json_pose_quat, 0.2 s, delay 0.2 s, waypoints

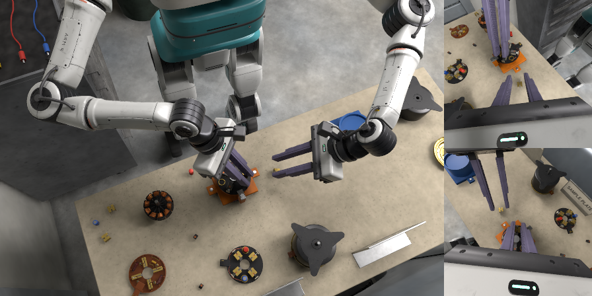R 512 -57 934, 34 41 -85, 77 -64 0, 16. L 505 35 916, -22 -61 -76, -94 34 0, 34. Base. Camera 747 -206 1788, -35 13 -93, 30 95 1
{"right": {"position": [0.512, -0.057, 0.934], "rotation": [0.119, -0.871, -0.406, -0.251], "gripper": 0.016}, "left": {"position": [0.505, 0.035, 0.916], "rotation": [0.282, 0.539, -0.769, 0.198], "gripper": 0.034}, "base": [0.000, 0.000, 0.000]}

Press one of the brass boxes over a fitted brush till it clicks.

{"right": {"position": [0.513, -0.057, 0.919], "rotation": [0.117, -0.871, -0.405, -0.252], "gripper": 0.000}, "left": {"position": [0.504, 0.036, 0.885], "rotation": [0.282, 0.526, -0.779, 0.191]}, "base": [0.001, 0.000, 0.000]}
